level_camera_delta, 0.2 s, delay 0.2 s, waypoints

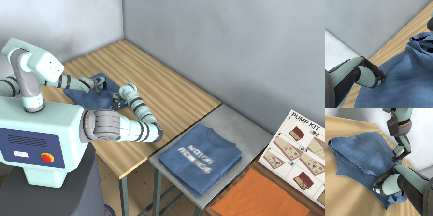R -197 1149 1192, 0 100 0, -63 0 78, 0, tips 12 34 104, 18 42 105, 3 41 105. L -286 1126 1323, 15 94 31, -39 35 -85, 0, tips 12 -38 102, 20 -42 106, 2 -42 106. Base. Camera 1174, 3 69 72, 100 -5 0

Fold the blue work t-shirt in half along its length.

R500506500500500500500t501504499i499497499m500499500 L500500500500500500500t501499500i500501500m500501500 B499499500
